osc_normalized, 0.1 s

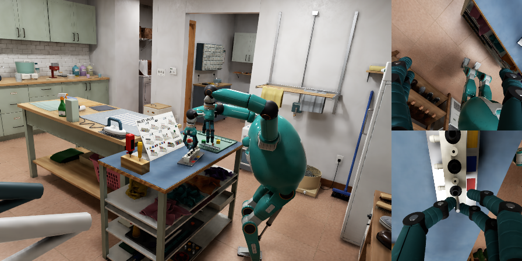R 548 53 935, -1 1 -100, -98 17 1, 7, tips 0 -9 145, 12 23 147, -12 8 146. L 398 426 1156, 0 0 -100, 35 -94 1, 126, tips 0 75 145, 12 -74 147, -12 -74 147. Base. Camera 263 1777 1597, 14 -95 -29, -98 -16 7

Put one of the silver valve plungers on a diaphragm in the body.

[0.004, 0.000, -0.032, 0.024, 0.021, -0.006, 1.00, 0.000, 0.000, 0.000, 0.000, 0.000, 0.000, 0.000, 0.000, 0.000, 0.000, 0.000, 0.000, 0.000, 0.000, 0.000, -1.00, 0.000, 0.000, 0.000, 0.000, 0.000, 0.000, 0.000, 0.000, 0.000, 0.000, 0.000, 0.000]
